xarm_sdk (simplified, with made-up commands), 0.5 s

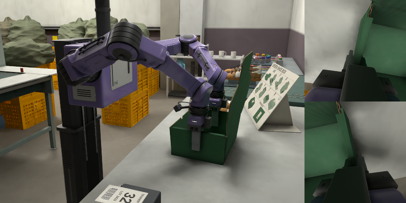R 495 -128 57, 0 -6 -100, -7 -100 6, 16. L 517 146 57, 2 4 -100, -6 -100 -5, 16. Base. Camera 700 -1084 508, -36 89 -28, 93 37 -1
right.set_servo_cartesian([494.7, -127.8, 57.0, 176.7, -0.2, -3.7])
right.set_gripper_position(144)
left.set_servo_cartesian([517.5, 146.4, 56.9, -177.4, -0.8, -3.8])
left.set_gripper_position(141)
base.move(0.0, 0.0, 0.0)

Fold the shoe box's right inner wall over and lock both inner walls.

right.set_servo_cartesian([495.1, -127.9, 27.6, 176.2, 0.0, -3.7])
right.set_gripper_position(120)
left.set_servo_cartesian([517.4, 145.8, 26.3, -175.7, -0.5, -3.7])
left.set_gripper_position(121)
base.move(-0.1, 0.0, 0.0)
